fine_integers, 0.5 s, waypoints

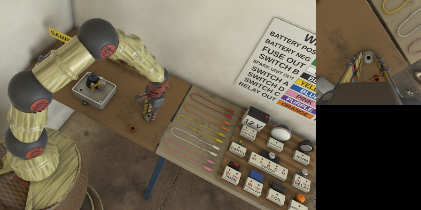R 523 -213 33, -1 0 -100, -53 -85 0, 43. Base. Camera -192 -467 1169, 56 18 -81, 50 -85 16
52287,-21314,3316,30208,-8612,-95,4314,0,0,0

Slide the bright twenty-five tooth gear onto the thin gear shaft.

52179,-21251,2910,30211,-8612,-83,310,3,-1,0
